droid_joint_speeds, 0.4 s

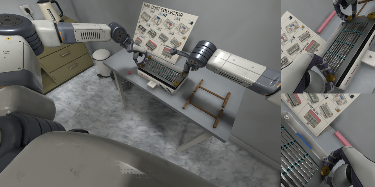R joints 84 22 -87 93 48 -80 76, 621 -28 92, 1 0 -100, 100 -3 1, 16, tips 9 32 124, 24 64 125, 6 62 124, -10 42 56, -22 41 51. L joints 102 55 -112 95 101 -39 -7, 607 235 93, 1 -2 -100, -74 67 -2, 17, tips 15 -31 124, 24 -62 124, 6 -63 125, -10 -42 56, -22 -42 51. Torso joints 598. Base. Head 23 54. Camera 117 28 519, 54 23 -81, 39 -92 0

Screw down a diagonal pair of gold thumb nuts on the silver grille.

[-0.04, -0.45, 0.06, -0.47, -0.04, -0.87, 1.10, 1.00, 0.005, -0.002, 0.000, 0.000, 0.000, 0.000, 0.000, 0.002, 0.003, 0.001, -0.001, 0.003, 0.000, 0.000, 0.000, -0.39, -0.27, 0.51, -0.75, 0.93, -0.95, -2.09, 0.97, 0.001, 0.011, 0.004, 0.000, -0.006, 0.003, 0.000, -0.005, 0.003, 0.000, 0.000, 0.000, 0.000, 0.000, 0.000, 0.003, 0.000, 0.000, 0.000, 0.00, 0.00]
